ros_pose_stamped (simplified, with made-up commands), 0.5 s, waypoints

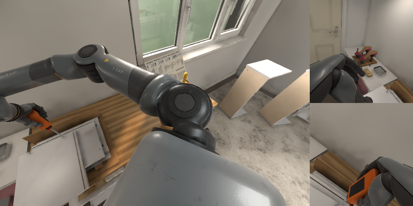R 706 -70 1035, 2 1 -100, 85 -53 1, 35, tips 5 22 122, 26 70 125, 6 76 124, -14 68 122. L 521 169 1137, 52 -48 -71, -68 -74 0, 49, tips 17 -14 124, 27 -80 125, 6 -80 125, -16 -81 121. Base. Head -64 49. Camera 83 -70 1486, 28 -59 -76, -90 -43 0
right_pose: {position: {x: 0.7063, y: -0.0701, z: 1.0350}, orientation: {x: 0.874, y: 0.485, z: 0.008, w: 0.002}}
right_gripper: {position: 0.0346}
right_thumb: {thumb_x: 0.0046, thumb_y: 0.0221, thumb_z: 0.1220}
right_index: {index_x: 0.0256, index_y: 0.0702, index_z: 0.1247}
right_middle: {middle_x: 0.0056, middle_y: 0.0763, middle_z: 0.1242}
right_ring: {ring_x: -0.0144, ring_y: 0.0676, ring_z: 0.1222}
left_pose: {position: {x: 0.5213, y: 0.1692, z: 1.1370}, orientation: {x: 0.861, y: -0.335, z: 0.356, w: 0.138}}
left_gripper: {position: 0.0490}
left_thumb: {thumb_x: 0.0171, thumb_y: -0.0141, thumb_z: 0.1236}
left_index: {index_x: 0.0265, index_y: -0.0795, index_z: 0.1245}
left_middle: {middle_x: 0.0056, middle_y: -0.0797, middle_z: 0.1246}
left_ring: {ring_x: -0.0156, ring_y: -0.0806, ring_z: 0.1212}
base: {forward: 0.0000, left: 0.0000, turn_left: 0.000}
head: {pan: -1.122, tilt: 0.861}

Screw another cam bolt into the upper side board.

right_pose: {position: {x: 0.7062, y: -0.0713, z: 1.0268}, orientation: {x: 0.875, y: 0.484, z: 0.007, w: 0.002}}
right_gripper: {position: 0.0200}
right_thumb: {thumb_x: 0.0146, thumb_y: 0.0551, thumb_z: 0.1120}
right_index: {index_x: 0.0238, index_y: 0.0502, index_z: 0.1185}
right_middle: {middle_x: 0.0056, middle_y: 0.0616, middle_z: 0.1199}
right_ring: {ring_x: -0.0144, ring_y: 0.0672, ring_z: 0.1222}
left_pose: {position: {x: 0.5218, y: 0.1691, z: 1.1370}, orientation: {x: 0.861, y: -0.335, z: 0.356, w: 0.138}}
left_gripper: {position: 0.0491}
left_thumb: {thumb_x: 0.0171, thumb_y: -0.0141, thumb_z: 0.1237}
left_index: {index_x: 0.0263, index_y: -0.0797, index_z: 0.1245}
left_middle: {middle_x: 0.0056, middle_y: -0.0799, middle_z: 0.1246}
left_ring: {ring_x: -0.0159, ring_y: -0.0809, ring_z: 0.1212}
head: {pan: -1.121, tilt: 0.860}
